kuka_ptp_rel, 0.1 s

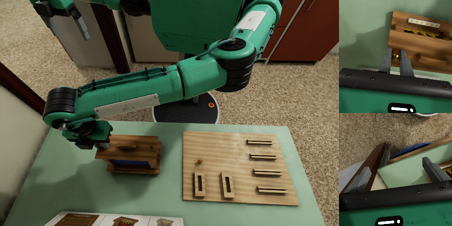R joints 143 83 -108 130 -62 111 -128, 345 -388 336, 0 0 -100, 0 100 0, 110. L joints 98 -13 -100 51 103 -85 75, 640 -187 165, 0 0 -100, -21 98 0, 17. Torso joints 551. Base. Camera 768 82 656, -51 -15 -85, -25 97 -2

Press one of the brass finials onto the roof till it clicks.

R: PTP_REL {A1 -0.04, A2 -0.01, A3 -0.03, A4 -0.05, A5 -0.04, A6 -0.02, A7 -0.05}
L: PTP_REL {A1 -0.16, A2 -0.22, A3 -0.01, A4 -0.48, A5 -0.04, A6 -0.03, A7 -0.25}
L: GRIP(34.0)
